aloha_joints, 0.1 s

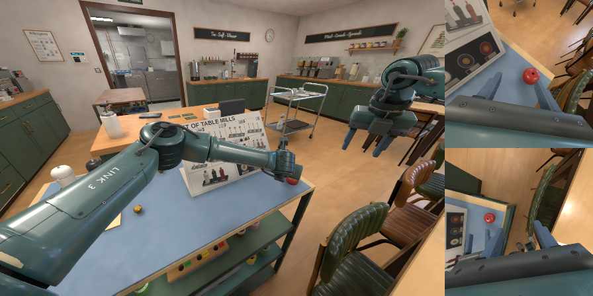R joints 114 41 -102 70 -82 94 50, 578 -303 1079, 16 -6 -98, -37 -93 0, 62. L joints 95 -2 -109 73 -129 52 78, 613 -117 931, 71 -23 -67, -31 -95 1, 69. Torso joints 355. Base. Camera 118 19 1307, 84 18 -51, 21 -98 0
[1.658, -0.029, -1.896, 1.272, -2.246, 0.916, 1.368, 0.63, 1.988, 0.711, -1.772, 1.230, -1.435, 1.636, 0.875, 0.57, 0.355, 0.000, 0.000, 0.000]

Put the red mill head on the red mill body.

[1.602, -0.156, -1.885, 1.052, -2.232, 0.850, 1.285, 0.63, 1.987, 0.711, -1.772, 1.231, -1.436, 1.636, 0.876, 0.57, 0.355, 0.000, 0.000, 0.000]
